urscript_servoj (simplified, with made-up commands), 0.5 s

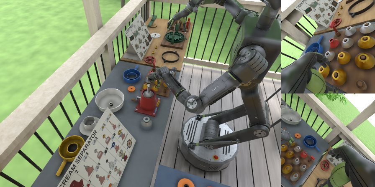R joints 105 55 -89 117 77 -73 50, 478 -178 391, -1 0 -100, 96 26 -1, 96, tips 15 -12 123, 21 106 124, 4 106 125, -13 107 122, -28 104 102. L joints 36 27 -46 88 44 -59 -2, 528 95 83, 0 -1 -100, -76 65 -1, 64, tips 15 -7 124, 24 -86 125, 6 -87 125, -10 -40 66, -22 -39 59. Torso joints 450. Base. Camera 248 1006 964, 28 -64 -72, -92 -39 -1
right: servoj([1.8371, 0.9617, -1.5482, 2.0390, 1.3428, -1.2816, 0.8690])
right: rq_move(0)
right: set_thumb([0.015, -0.012, 0.123])
right: set_index([0.021, 0.106, 0.124])
right: set_middle([0.004, 0.106, 0.125])
right: set_ring([-0.013, 0.107, 0.122])
right: set_little([-0.028, 0.104, 0.102])
left: servoj([0.6218, 0.4742, -0.8090, 1.5340, 0.7742, -1.0226, -0.0308])
left: rq_move(84)
left: set_thumb([0.015, -0.007, 0.124])
left: set_index([0.024, -0.086, 0.125])
left: set_middle([0.006, -0.087, 0.125])
left: set_ring([-0.010, -0.040, 0.066])
left: set_little([-0.022, -0.039, 0.059])
set_torso([0.450])
set_base([0.000, 0.000, 0.0000])

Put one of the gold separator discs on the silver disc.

left: servoj([0.6143, 0.4556, -0.8169, 1.5082, 0.7642, -0.9985, -0.0390])
left: set_index([0.024, -0.087, 0.125])
left: set_middle([0.006, -0.086, 0.125])
left: set_ring([-0.010, -0.040, 0.065])
left: set_little([-0.021, -0.039, 0.059])
